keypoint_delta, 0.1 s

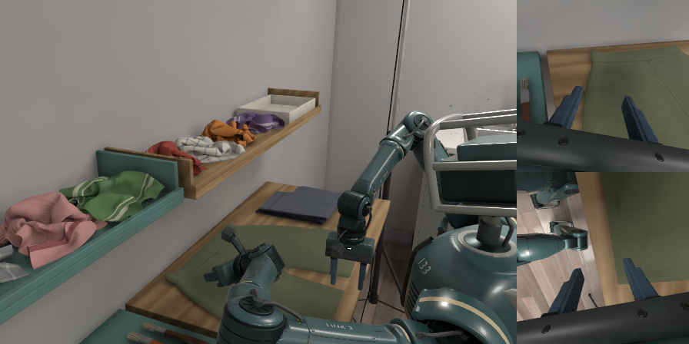R 228 617 923, 0 100 0, -94 0 34, 56. L -90 589 914, -53 54 65, 77 0 64, 56. Base. Camera 1509, 0 33 94, 100 -1 0

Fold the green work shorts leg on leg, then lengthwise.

R501500500499500500499500500 L501500500500499501500499501 B525516484
